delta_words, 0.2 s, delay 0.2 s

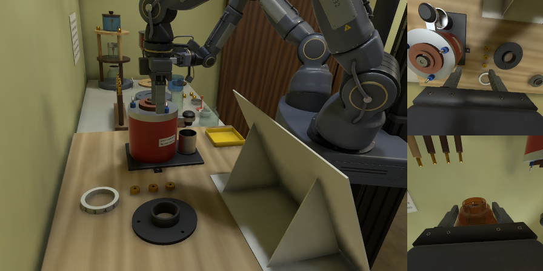R -164 208 1090, -85 0 -53, 53 0 -85, 79. L -98 245 695, 0 100 0, 29 0 -96, 64. Base. Camera 470, 3 42 91, 100 -7 0

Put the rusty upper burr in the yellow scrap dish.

R right 0 tipaway 0 close 2 L left 23 up 17 away 96 tipaway 0 B500500500
